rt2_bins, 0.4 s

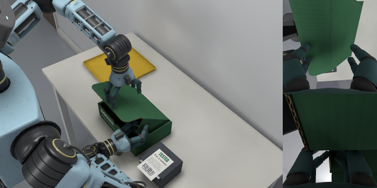R 450 -90 127, 100 -7 5, 7 99 7, 0, tips 19 -7 131, 19 7 131, -19 7 130, -19 -7 130. L 431 11 238, 7 0 -100, 100 0 7, 96, tips 19 56 131, 19 -56 131, -19 -56 131, -19 56 131. Base. Camera 23 -629 1020, 42 56 -72, 80 -60 1

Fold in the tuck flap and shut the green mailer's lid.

0 128 128 128 128 128 128 255 128 128 128 128 128 128 128 128 128 128 127 129 130 128 96 128 128 128 38 128 128 128 128 128 128 128 128 128 128 128 128 128 128 128
